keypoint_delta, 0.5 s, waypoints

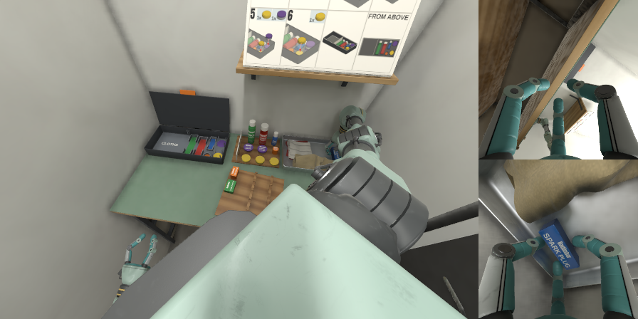R 520 677 571, 17 98 -3, -35 9 93, 48, tips 0 -32 146, 30 17 147, -27 14 146. L -363 727 158, 12 0 99, -87 -49 10, 33, tips 0 25 147, 21 -12 147, -22 -12 147. Base. Head -42 52. Camera 1504, 0 79 61, 100 0 0

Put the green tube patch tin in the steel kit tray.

R496463499501500496498500504t500499501i499500500m499502501 L500500500496498500504502499t500500500i500500500m500500500 B500500500
